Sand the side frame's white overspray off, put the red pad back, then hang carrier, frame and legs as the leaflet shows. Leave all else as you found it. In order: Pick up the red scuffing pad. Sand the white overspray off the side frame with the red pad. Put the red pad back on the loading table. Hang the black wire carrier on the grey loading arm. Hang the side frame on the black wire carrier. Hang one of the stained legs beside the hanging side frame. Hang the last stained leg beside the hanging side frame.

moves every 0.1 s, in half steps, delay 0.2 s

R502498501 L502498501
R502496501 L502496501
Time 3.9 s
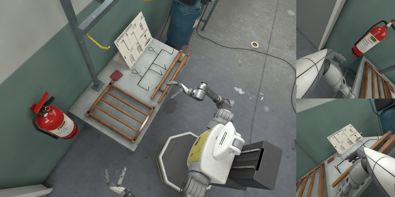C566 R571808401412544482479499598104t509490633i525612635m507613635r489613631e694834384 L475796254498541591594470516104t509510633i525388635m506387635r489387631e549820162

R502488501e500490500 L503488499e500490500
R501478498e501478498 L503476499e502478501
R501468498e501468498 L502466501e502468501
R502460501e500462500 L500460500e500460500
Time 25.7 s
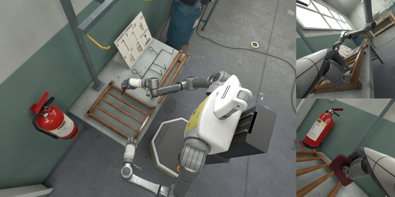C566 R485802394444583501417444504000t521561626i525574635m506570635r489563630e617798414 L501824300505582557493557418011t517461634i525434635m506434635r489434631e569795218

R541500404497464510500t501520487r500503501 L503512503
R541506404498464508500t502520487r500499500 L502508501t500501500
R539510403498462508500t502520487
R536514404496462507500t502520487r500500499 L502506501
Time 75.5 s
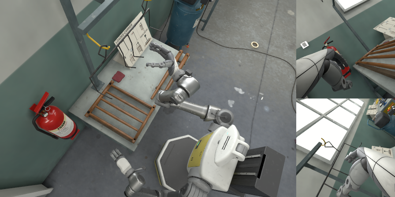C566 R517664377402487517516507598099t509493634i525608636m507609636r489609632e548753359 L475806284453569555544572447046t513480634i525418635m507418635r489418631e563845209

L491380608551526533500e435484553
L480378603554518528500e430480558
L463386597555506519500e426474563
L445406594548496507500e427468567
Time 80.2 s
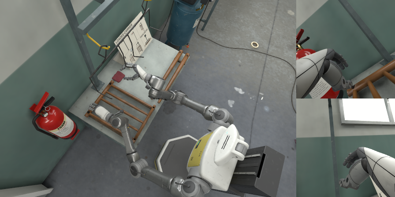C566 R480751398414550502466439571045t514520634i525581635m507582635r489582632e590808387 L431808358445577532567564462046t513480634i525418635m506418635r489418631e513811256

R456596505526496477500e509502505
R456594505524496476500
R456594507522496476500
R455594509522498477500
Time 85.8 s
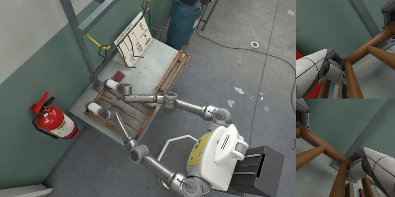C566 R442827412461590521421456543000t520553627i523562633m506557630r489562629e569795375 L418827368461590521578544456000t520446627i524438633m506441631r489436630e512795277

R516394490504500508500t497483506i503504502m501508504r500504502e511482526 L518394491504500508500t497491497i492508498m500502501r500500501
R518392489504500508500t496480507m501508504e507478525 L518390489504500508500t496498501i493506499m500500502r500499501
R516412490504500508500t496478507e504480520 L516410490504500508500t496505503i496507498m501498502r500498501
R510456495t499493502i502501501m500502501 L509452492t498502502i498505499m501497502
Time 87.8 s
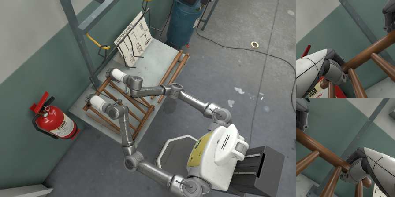C566 R457769405446578530432438538012t516535635i525564636m506564635r489564631e579787393 L432769360445578530568562462009t516463635i525438635m507439635r489436631e503792264

R561422465507500511500t501503499 L564422463505500512500
R567426460507500511500e515494517 L569428461507500513500i500501500
R572430458507500513500t501504499e519496519 L571434460507500513500
R576438457507500513500 L576440459507500513500
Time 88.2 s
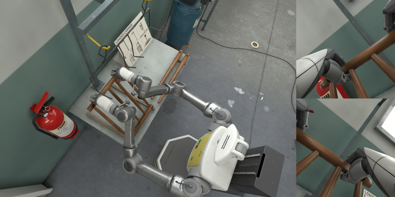C566 R469752398439571534438430535012t516536635i525564636m506564635r489564631e583787396 L445751353438571534562571466009t516463635i525437635m507439635r489436631e502792262

R579444456507500511500 L579446456505500510500t501496499e499504491
R581452454507500511500 L581454454505500510500e498502493
R585456451507500511500 L584460453505500510500e501506496
R587464450505500510500 L586466452505500510500e504508501
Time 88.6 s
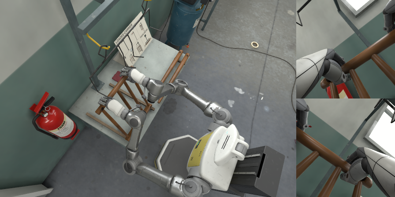C566 R486740389432563538445422531011t516536634i525564636m506564635r489564631e587787399 L461739344432563538555578470009t516463635i525437636m507439635r489436631e502794261

R587470450505500510500 L589472450505500510500e507508504
R585476451506500508500 L586478452503498509500e508506509
R577480455504500508500 L578484458504498508500e506504508
R561486465503500505500 L561488467503500505500
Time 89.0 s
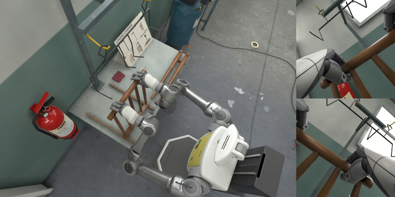C566 R504733379427555540452417527011t516537634i525564636m506564635r489564631e590789400 L479732334427555541548584473009t516463635i525438636m507439635r489436631e503795261

R541490475503500503500 L541492477501500503500
R519494485 L521496488t500500499i500498500m500497501
R506496494 Li500498500
Rt501504499
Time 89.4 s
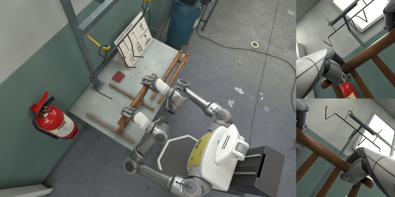C566 R515730373425551542456414525011t516537634i525564636m506564635r489564631e590790400 L490730328425551542545586476009t516463635i525437636m507439635r489436631e504796263

hold
Lt501495499
Lt501494499
R503492499 L501494498
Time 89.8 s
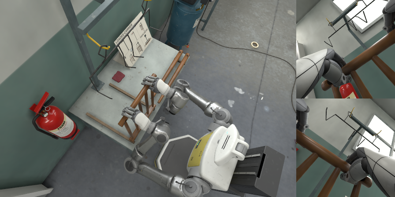C566 R515730372425551542455414525011t516537634i525564636m506564635r489564631e589789400 L490730328425551542545586476015t516467635i525436636m507436636r489435631e504795263

R503484499e501486503 L501484498t501493499e499488497
R503474497e502476501 L503474497e499478497
R503464497e502468501 L503464497t501493498e501470496
R503456497e500462500 L503458497e501462498
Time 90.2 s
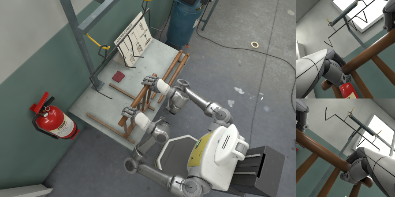C566 R515729373425551542455414525011t516537634i525564636m506564635r489564631e589788400 L490729328425551542545586476014t516465635i525436636m507436636r489435631e504794263

R503450497e496454499 L503450497e499454502
R501444496e494450500 L503444497e498450506
R501450496e497454501 L503448499e499456502
R503456497e502460501 L503456499e501460498
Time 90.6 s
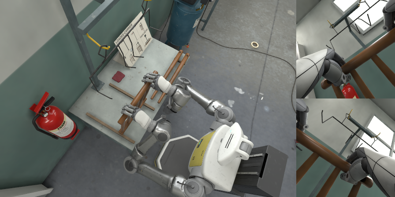C566 R515719372425551542455414525011t516537634i525564636m506564635r489564631e589777400 L490719328425551542545586476011t516463634i525436636m507436636r489435631e504783264

R503458499e503462499 L503458497e501462496
R503452499t501503499e498458499 L503452497e499458497
R501454496e500458500 L501454496e499458497
R501456496e500458500 L501454496e501460498
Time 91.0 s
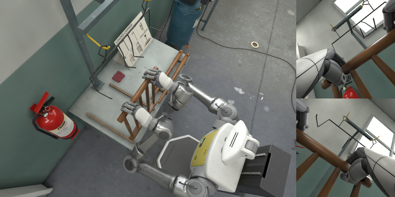C566 R515709373425551542455414525011t516537634i525564636m506564635r489564631e589767400 L490710328425551542545586475011t516463634i525435636m507436636r489435632e504773264

R503458499e502462501 L503456499t501496500e501462498
R503456499e500460500 L503456499e500460500
R503456497e500460500 L503458497e501462498
R503458497e502462501 L503458497e501464496
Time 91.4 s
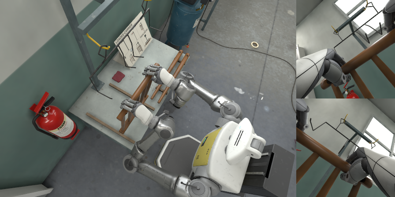C566 R515700373425551542455414525011t516537634i525564636m506564635r489564631e589758400 L490700328425551542545586476011t516463634i525435636m507436636r489435631e504764264

R503458497t501503500e503462499 L503456497e501462498
R503456497e500460500 L503456497e501460498
R503454497e498460499 L503456497e499460497
R503456497e500460500 L501456496e499462497
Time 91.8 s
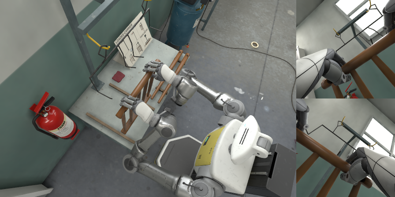C566 R515692373425551542455414525011t516536634i525564636m506564635r489564631e589750400 L490691328425551542545586476011t516463635i525435636m507436636r489435632e504756264

R501458496e502462501 L501458496t501496499i500501500e501464498
R501458496t501504499e502462501 L503458497t501496498e501464496
R503454497e500460500 L503456497e501460498
R503456497e500460500 L503456497t501495498e499460497
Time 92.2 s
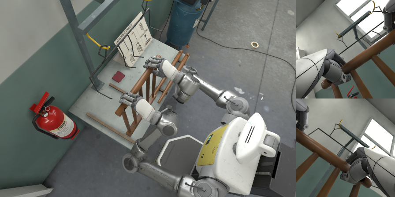C566 R515683372425551542455414525011t516536635i525564636m506564635r489564631e589741400 L490683328425551542545586475012t516464635i525436636m507436636r489435632e504747264

R503460497e502464501 L503458497e499462497
R503464497e504468499 L503464499e502468494
R503472497e509474499 L503472499e503476490
R503482497e506484500 L503484497
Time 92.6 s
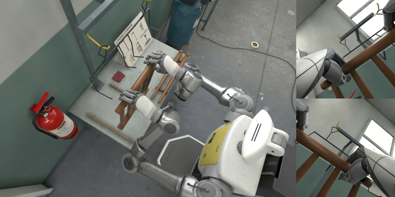C566 R515674373425551542455414525011t516537634i525564636m506564635r489564631e589733400 L490674328425551542545586476011t516463634i525436636m507436636r489435631e504739264

hold
hold
hold
Lt501496500
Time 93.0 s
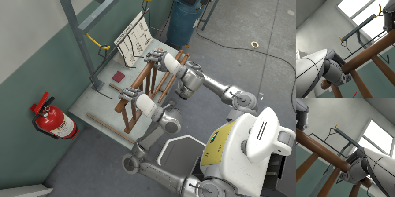C566 R515672372425551542455414525011t516537634i525564636m506564635r489564631e590731400 L490672328425551542545586475011t516463634i525436636m507436636r489435631e504737263

hold
hold
R504496508501500503500 L506496508501500503500
R509496524502500507500 L509496524504500508500
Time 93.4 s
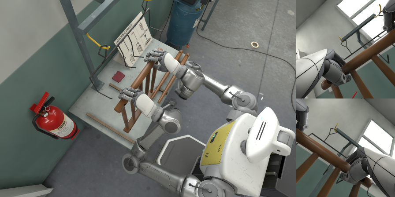C566 R515672373425551542455414525011t516537634i525564636m506564635r489564631e590731400 L490672328425551542545586476012t516464635i525436636m507436636r489435631e504737263

R516498543505502510500 L513496544505502512500
R520498557508502513500 L517498558508502515500
R520498563510500516500e585532524 L518498564510502516500e510504514
R520498563509500518500e584532520 L518498564509502518500e507500513
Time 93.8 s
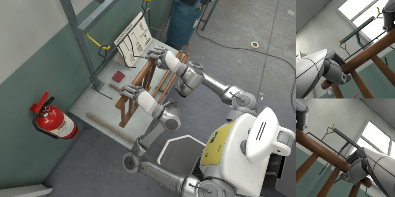C566 R517672379422546544460411522011t516537634i525564636m506564635r489564631e600735404 L492672335422545544539589478011t516463635i525436636m507436636r489435631e506738265

R517498553508502515500e568528511 L514498555508502515500t501495498e507500513
R511498539507502513500t501503499e549522503 L511498539507502511500e507500511
R506496521e529514501 L508496521504502508500
hold
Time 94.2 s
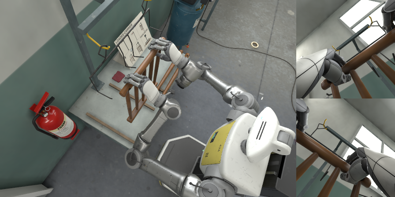C566 R520672393418534547471406517011t516537634i525564636m506564635r489564631e615741407 L495672349418533546529594483012t516464634i525436636m507436636r489435632e508738268

R501496496502500501500 L501496496t501495499
hold
hold
hold
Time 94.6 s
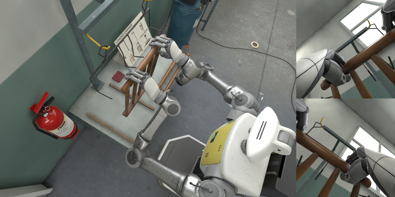C566 R520672395418531547473405515011t516537634i525564636m506564635r489564631e617742407 L495672351417531547526595484011t516463634i525436636m507436636r489435631e508738268

hold
Rt501504500
R496496499 L496496499
R481498509 L481498509
